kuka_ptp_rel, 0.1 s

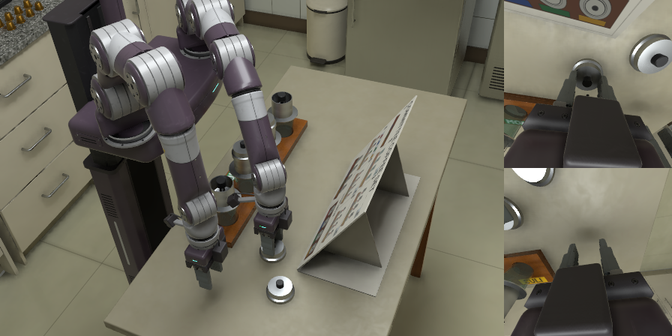R joints 32 27 45 97 1 10 -33, 329 -360 78, 0 0 -100, 0 -100 0, 42. L joints -48 69 16 52 0 43 47, 410 -195 40, -1 0 -100, 0 -100 0, 42. Torso joints 832. Base. Camera 807 -1041 1137, -34 66 -67, 91 40 -7

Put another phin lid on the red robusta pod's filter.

L: PTP_REL {A1 -0.01, A2 0.12, A3 -0.06, A4 -0.09, A5 0.00, A6 0.17, A7 0.02}
L: GRIP(7.7)
